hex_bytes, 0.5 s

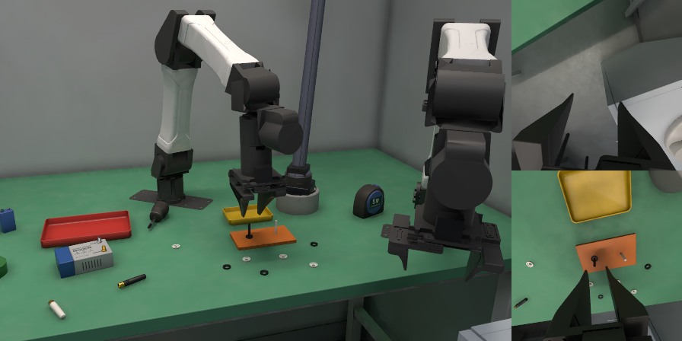R -7 376 881, 3 100 -3, 96 -2 29, 30. L 247 331 584, -1 100 2, 94 2 -33, 75. Camera 443, 0 32 95, 100 -1 0

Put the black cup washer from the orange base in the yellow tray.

7F37DF9908378677E5ADD8007FF800800800800000
